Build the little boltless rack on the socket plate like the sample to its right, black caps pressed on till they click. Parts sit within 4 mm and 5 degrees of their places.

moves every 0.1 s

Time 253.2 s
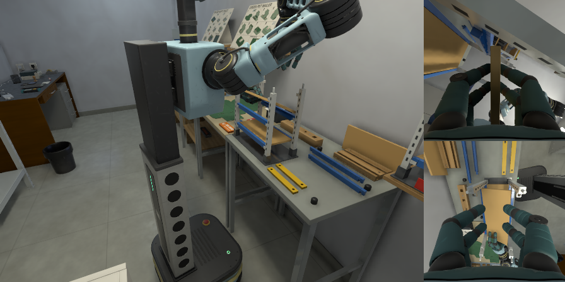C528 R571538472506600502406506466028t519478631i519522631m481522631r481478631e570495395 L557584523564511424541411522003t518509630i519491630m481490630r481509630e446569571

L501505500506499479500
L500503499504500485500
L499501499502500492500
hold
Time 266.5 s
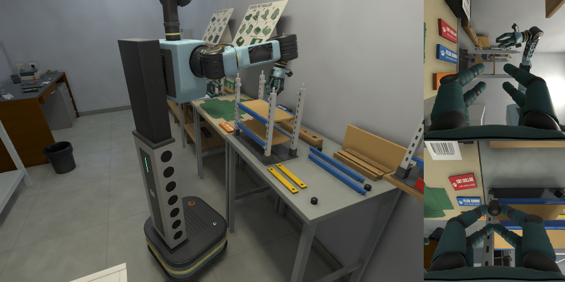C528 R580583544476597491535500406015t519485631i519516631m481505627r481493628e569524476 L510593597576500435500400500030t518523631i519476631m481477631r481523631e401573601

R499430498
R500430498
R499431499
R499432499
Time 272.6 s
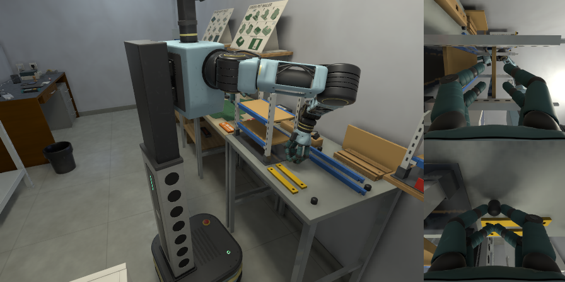C528 R584633450476597491534500406015t519484631i519516631m481505627r481493628e580539393 L545593544564500423499400499030t518523631i519476631m481477631r481523631e439573567

R499515499
R499509499
R499505499
hold
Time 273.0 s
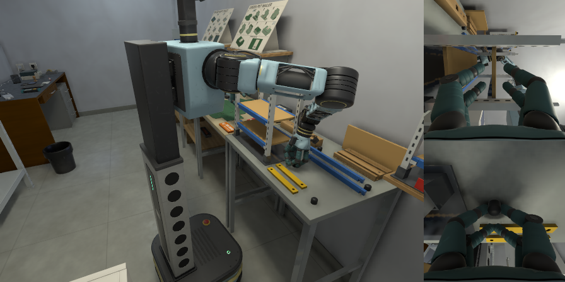C528 R583637450475597491535500406015t519484631i519516631m481505627r481493628e580541394 L545593544564500423499400500030t518523631i519476631m481477631r481523631e439573567

hold
hold
Rt500507498i500487495m500497499r500504499
Rt500502499i500496498m500499499r500501499
Rt500499500i500501500m500501500r500499500
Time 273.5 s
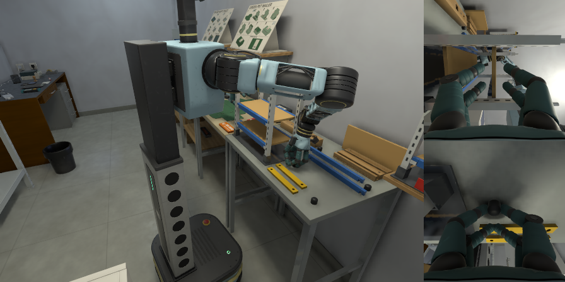C528 R583637450476597491534500406016t519484631i519516631m481506628r481493628e580541394 L545593544564500423499400500030t518523631i519476631m481477631r481523631e439573567

Rt500497500i500503500m500503500r500497500
Rt500495500i500505500m500505500r500495500
Rt500491500i500509500m500513502r500488502
Rt500490500i500510500m500514503r500487502
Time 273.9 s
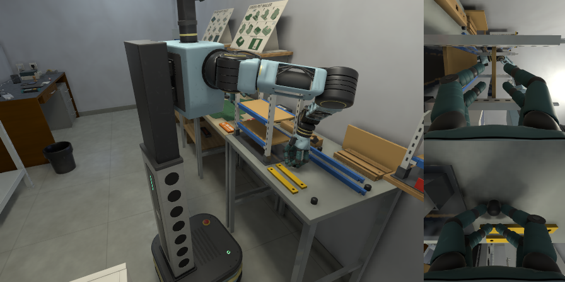C528 R583637450476597491535500406024t519479631i519519631m481511628r481488628e580541394 L545593544564500423499400500030t518523631i519476631m481477631r481523631e439573567

Rt500491500i500510500m500512502r500489502
Ri500508501m500508502
Rr500496501
Rt500501500i500499500m500500501r500500501
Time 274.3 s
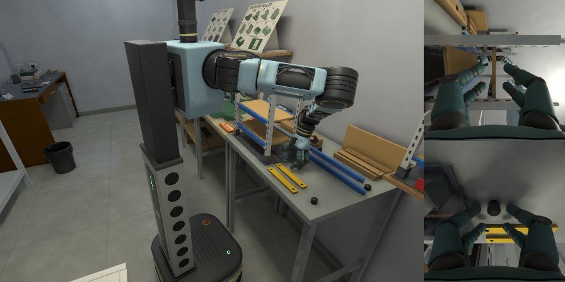C528 R583637450476597491535500406040t519471631i519527631m481523631r481477630e580541394 L545593544564500423499400500030t518523631i519476631m481477631r481523631e439573567

Rt500506499i500492498m500493498r500507498
Rt500510498i500486496m500487496r500513496
Rt500510498i500485497m500487496r500513496
R500498500t500500501i500503502m500507502r500493502 L499499499500500501500
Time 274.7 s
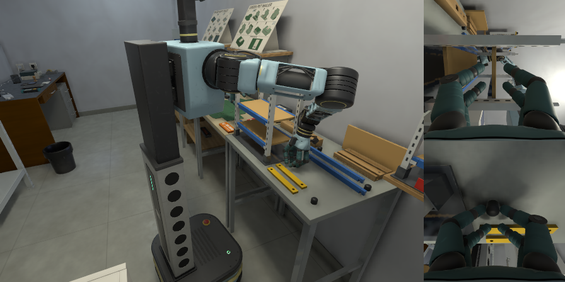C528 R583637450476597491535500406019t519480629i519515628m481512628r481488628e580541394 L545593544564500423499400500030t518523631i519476631m481477631r481523631e439573567

R502490501m500511503 L499495500498500505500
R505481501500501500500t500495502i500510503 L499489501496500510500
R512474502499506499500t500498501i500505501 L498482501494500517500
R520473503499514498500i500502500 L498476502491500524500
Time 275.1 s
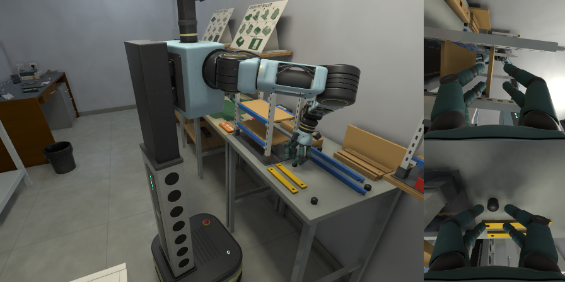C528 R586631451476597492531500405033t519475631i519525631m481524631r481476631e580539393 L545590544564505423513401504030t518523631i519476631m481477631r481523631e438570569

R527479503498522496500 L498471503490500529500
R530488503498528495500 L498470503489500532500
R531495503497532494500 L498470503488499533500
R531498503497534494500e502498506 L498470503488499533500
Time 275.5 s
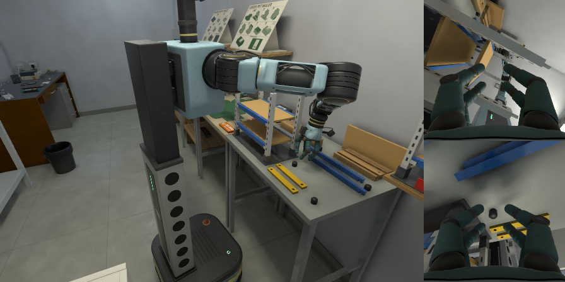C528 R596627452479598496499496400033t519475631i519525631m481524631r481476631e580537392 L545580545560518422547413517030t518523631i519476631m481477631r481523631e437559574

R531498502498534494500e502497506 L498470503488499533500
R530498502498534494500 L498470503488500533500
R530498502498534494500 L498470503487500533500
R530498503497534494500 L499471503487500533500
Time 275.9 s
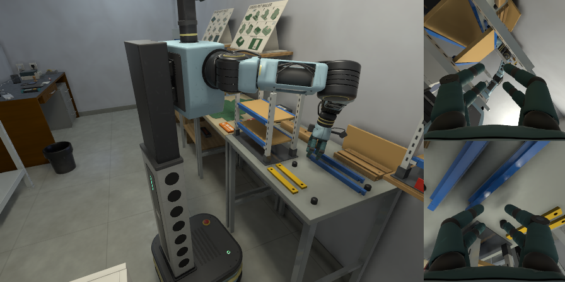C528 R605627453484599500465495407033t519475631i519525631m481524631r481476631e581536394 L544572546552527419573436526030t518523631i519476631m481477631r481523631e440552577

R530498503497534494500 L499470503488499534500
R529499503497533494500 L499470504488500533500
R529499502498533493500 L499470504488500532500
R530498503498533493500 L498472503489500530500
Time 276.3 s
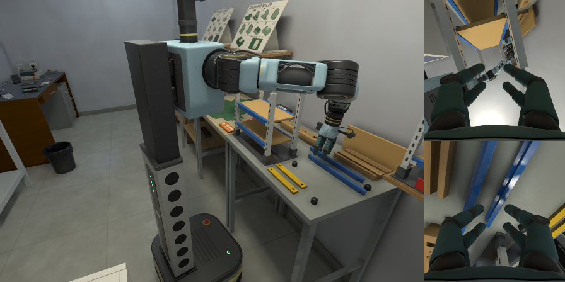C528 R617626454492600502428496431033t519475631i519525631m481524631r481476631e581537397 L544561548540533414591477533030t518523631i519476631m481477631r481523631e446550579

R530498503498533494500 L499476502491500525500
R529498503498531495500 L499482501493500519500
R523499502498525495500 L499489500496500512500
R518499502498518496500
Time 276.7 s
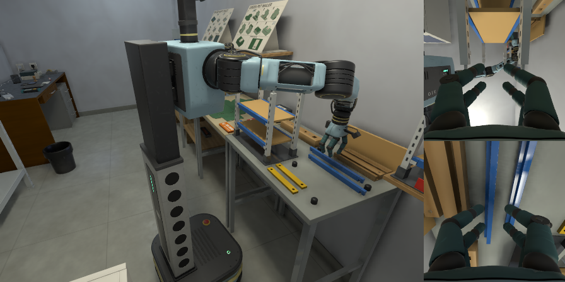C528 R626626455498600501410498456033t519475631i519525631m481524631r481476631e582537402 L544556549533534412594498534030t518523631i519476631m481477631r481523631e451549580

R510499501499511497500
hold
R501499499
hold
hold
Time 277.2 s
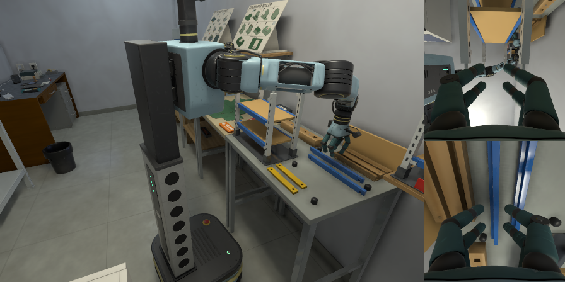C528 R629626456500600500406500465033t519475631i519525631m481524631r481476631e582538404 L544555549532535412594500534030t518523631i519476631m481477631r481523631e452549580

R499506500t500503499i500497499m500497499r500503499
R499513500t500506498i500492498m500491498r500509498
R499519500t500502499i500497499m500497499r500503499
R498521500t500504499i500493498m500493498r500507498
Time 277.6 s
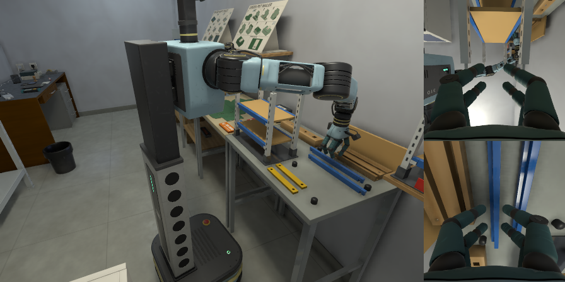C528 R629630456500600500406500465024t519479630i519520630m481519630r481481630e582540405 L544555549532535412594500534030t518523631i519476631m481477631r481523631e452549580

R499520500t500498501i500502501m500503501r500497501
R498518500
R499514500t500498501
R499512499
